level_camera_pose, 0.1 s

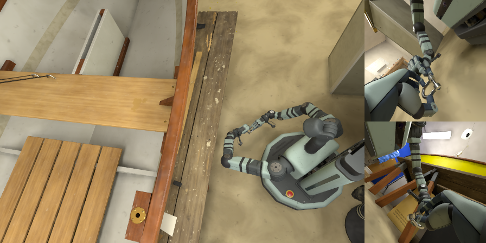R 217 1784 665, -75 44 -50, -36 -90 -25, 3, tips 13 28 104, 13 50 105, 6 36 62, -8 34 55. L 183 1804 673, 34 91 24, -75 42 -51, 14, tips 14 -21 91, 15 -56 91, 6 -37 53, -9 -36 46. Camera 1917, -18 90 40, 98 19 0
R554946416425544450464410475003t500500500i500500500m500500500r500500500 L546951418534591524425542449014t500500500i500500500m500500500r500500500

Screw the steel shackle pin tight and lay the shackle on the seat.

R554946416425543450459410483000t500504500i501495500m500499500 L546951418534591524425542449000t501489495i502511494
